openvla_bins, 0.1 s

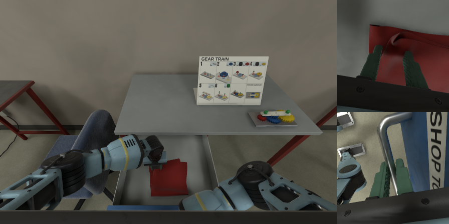R -8 464 577, -1 50 87, 0 -87 50, 12. L -64 295 748, 0 71 70, 100 -6 6, 35. Base. Head 0 45. Camera 1428, 0 -71 -71

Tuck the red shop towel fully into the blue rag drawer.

128 128 128 128 128 128 1 128 130 130 128 128 128 82 128 128 128 128 128
